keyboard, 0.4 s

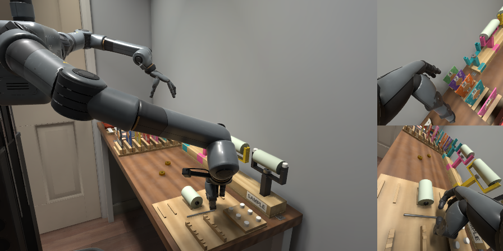R 78 444 646, -1 100 0, 9 0 100, 9, tips 17 28 108, 25 63 109, 6 44 75, -13 40 66. L -134 224 1285, 0 100 0, -99 0 -16, 96, tips 17 13 122, 29 -106 123, 6 -107 125, -18 -107 121. Base. Camera 476, 0 29 96, 100 -2 0

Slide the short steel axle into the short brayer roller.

R> f2 x4 thumb 0 -1 2 index 1 4 2 middle 0 0 2 ring 0 0 1
